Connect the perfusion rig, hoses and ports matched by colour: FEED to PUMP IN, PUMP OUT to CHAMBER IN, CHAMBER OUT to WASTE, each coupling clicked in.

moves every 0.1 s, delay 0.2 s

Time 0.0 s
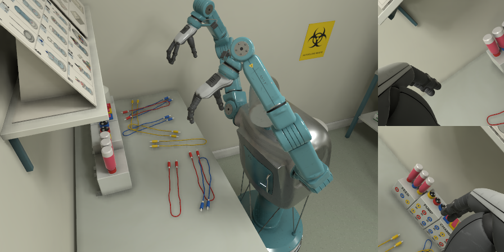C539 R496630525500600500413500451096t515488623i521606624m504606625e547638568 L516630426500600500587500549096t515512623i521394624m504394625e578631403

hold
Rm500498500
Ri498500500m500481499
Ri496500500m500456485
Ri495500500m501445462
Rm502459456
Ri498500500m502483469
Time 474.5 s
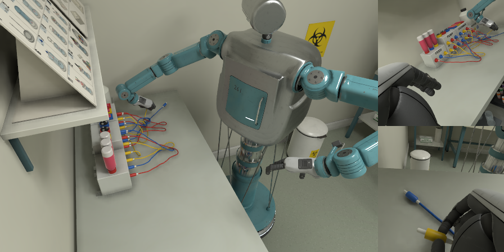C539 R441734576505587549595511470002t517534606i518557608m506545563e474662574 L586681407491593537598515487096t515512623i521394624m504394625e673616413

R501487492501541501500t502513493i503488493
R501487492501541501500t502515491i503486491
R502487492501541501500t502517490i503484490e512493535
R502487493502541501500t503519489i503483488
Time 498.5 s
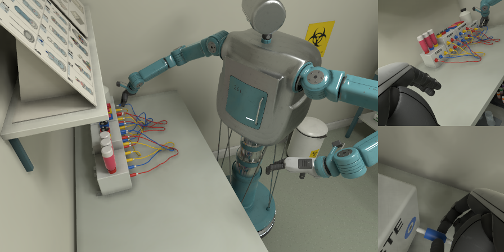C539 R402733578463585462474530592002t518534607i520557608m507546562e490662600 L586681407491593537598515487096t515512623i521394624m504394625e673616413

hold
hold
hold
R500500500500502500500
R499501499500503500500
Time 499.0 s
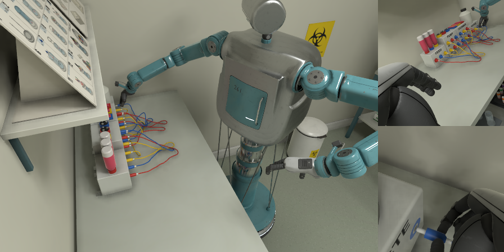C539 R401732578464585461473530591002t518534607i520557608m507546562e489662599 L586681407491593537598515487096t515512623i521394624m504394625e673616413

R498501499
R496500499500501500500
R495499498
R495499498
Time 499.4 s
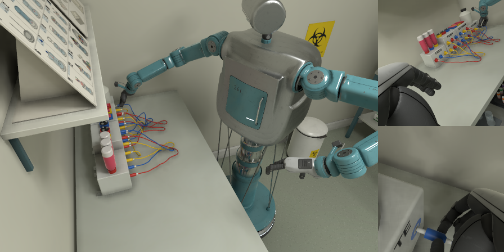C539 R400732577463585462476531592002t518534607i520557608m507546562e489663598 L586681407491593537598515487096t515512623i521394624m504394625e673616413

R496499498t502510494i501490494m500499500
Rt503512493i502488493
Rt503514492i502487492
Rt503516491i503486491
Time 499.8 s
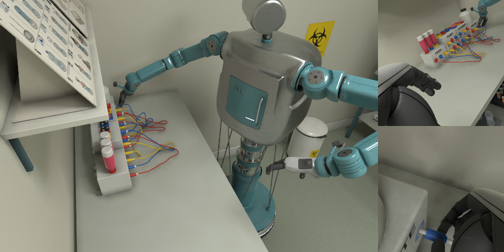C539 R399732577463585462476530592002t517534606i518557608m507545562e488664597 L586681407491593537598515486096t515512623i521394624m504394625e673616413

Rt504518490i504484490
Rt504520488i504482488
hold
hold
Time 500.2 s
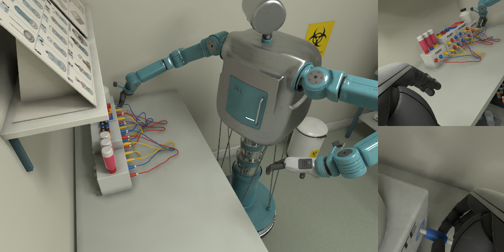C539 R399732577463585462476530592001t517534606i519557608m507545562e488664597 L586681407491593537598515487096t515512623i521394624m504394625e673616413

R496499499500499500500t505528480i506476480
R493498497t506529479i507475479
R491498496500499501500i507474479
R491498495i507474478
R490497494499499501500
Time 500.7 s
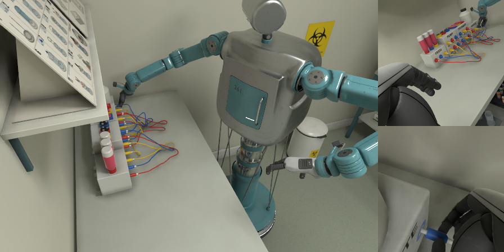C539 R398732576464585462476530592001t517535606i518557608m507545562e487664596 L586681407491593537598515487096t515512623i521394624m504394625e673616413

R487496493
R485496493t506528479
R485495493
R488496493
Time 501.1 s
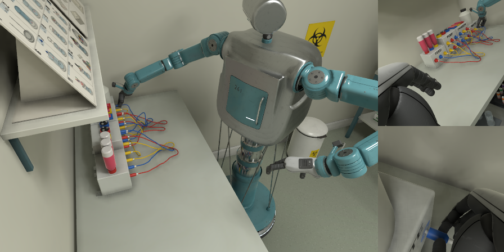C539 R397732576464585462476531592000t515536605i518557608m507545562e486665593 L587681407491593536598515486096t515512623i521394624m504394625e673616413

R489496494
R493498496
R497499499
R500500501
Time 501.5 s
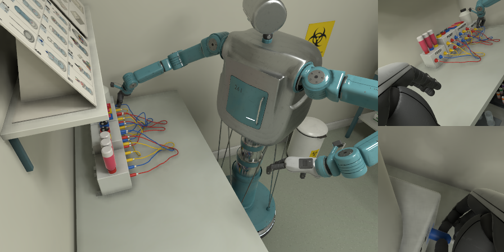C539 R396732575464585462476531592000t513537605i518558608m507545562e486665593 L587681407490593536598515486096t515512623i521394624m504394625e673616413

R502500501
R501500501
hold
hold
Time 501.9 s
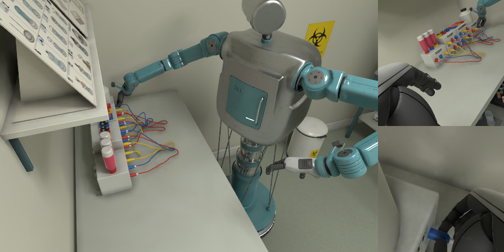C539 R396732576463585461475531592000t515536605i518557608m507545562e487665595 L586681407491593537598515487096t515512623i521394624m504394625e673616413

Rt506526481i506475480
Rt505521486i505479485m500501499
R500500501t502510495i502489495
R498500500t500499500i500499500m500499500
Ri500501500m500499501
Rt500499499i500501499
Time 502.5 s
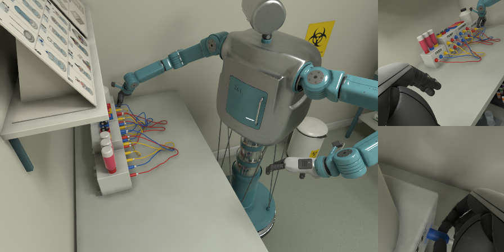C539 R396732576463585461475531592001t515535606i518557608m507546562e487665595 L586681407491593537598515487096t515512623i521394624m504394625e673616413

R503499501t501498499i500502499
R508495503t501496500i500503500
R515488506502498500500t501490502i499510499m500499505e507483522
R521481508503495501500t500486501i498514499m500498507e510473530
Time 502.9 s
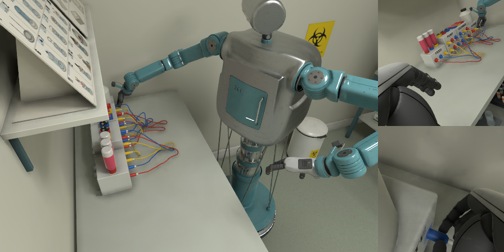C539 R397731576463585462475531592005t515532605i518561608m507545563e488664596 L586681407491593537598515487096t515512623i521394624m504394625e673616413

R527479508505491501500t501490501m500499509e516472533
R530479508506488502500t501495499i499506500e524481531
R533479508507487502500t501499500m500501504e534494528
R541475512508485504500e551507527
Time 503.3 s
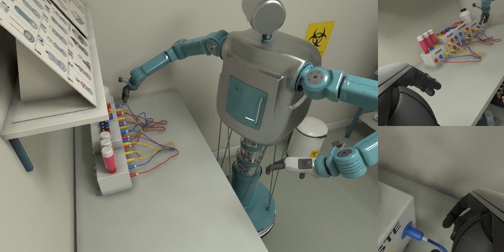C539 R408723580466586463464524590024t516520607i516574607m507543572e494654609 L586681407491593537598515487096t515512623i521394624m504394625e673616413

R550472518509483505500m500500502e565507528
R553469521510482506500e573506524
R551470520509483506500e577512513
R540477515507487505500e564515502
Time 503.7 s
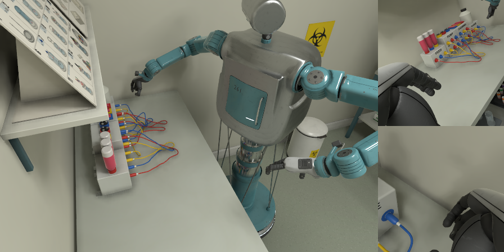C539 R427711586467588466442509581024t517519607i516574607m507543574e519656620 L586681407491593537598515487096t515512623i521394624m504394625e673616413

R527485510505491503500e545512497
R514494505502495502500e523506497
Re509502499
hold
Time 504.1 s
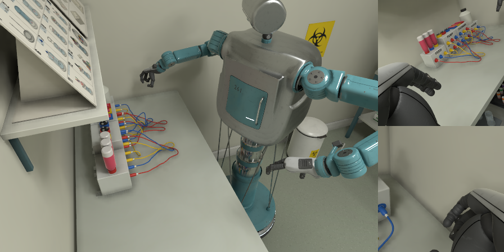C539 R439704591467589469431500572024t517519607i516574607m507543574e538660621 L586681407491593537598515487096t515512623i521394624m504394625e673616413

R500500500500500499500
hold
hold
R500501500
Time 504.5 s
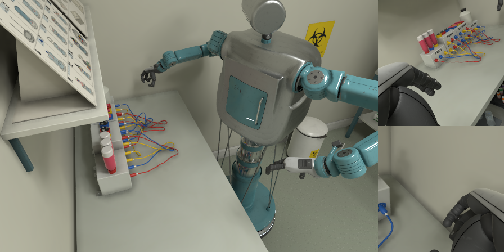C539 R439703591467589468431500572024t517519607i516574607m507543574e539660621 L586681407491593537598515487096t515512623i521394624m504394625e673616413

hold
hold
hold
hold
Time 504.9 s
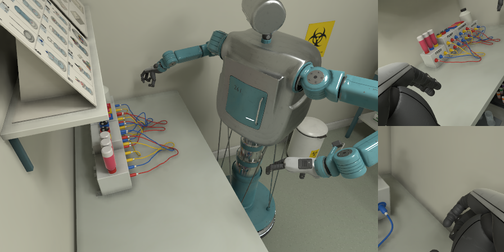C539 R439704591467589468431500572024t517519607i516574607m507543574e539660621 L586681407491593537598515487096t515512623i521394624m504394625e673616413

hold
hold
hold
hold
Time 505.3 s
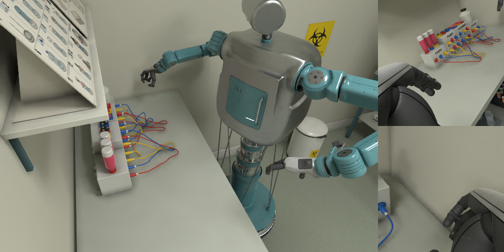C539 R439704591467589468431500572024t517519607i516574607m507543574e539660621 L586681407491593537598515487096t515512623i521394624m504394625e673616413

done
